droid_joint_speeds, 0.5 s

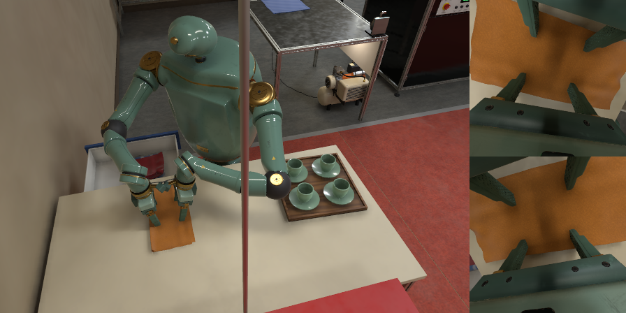R joints 78 2 -70 73 109 -120 -31, 511 39 819, -10 9 -99, 68 73 0, 84. L joints 76 39 -79 122 90 -100 70, 451 102 819, 20 -17 -97, -66 -75 0, 84. Torso joints 239. Base. Camera 968 669 1774, -61 -38 -69, -51 86 -2

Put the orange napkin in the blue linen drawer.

[-0.02, 0.00, 0.00, -0.01, -0.04, 0.02, -0.02, 0.23, -0.02, -0.02, 0.00, -0.03, -0.03, 0.02, -0.02, 0.24, 0.000, 0.000, 0.000, 0.000]
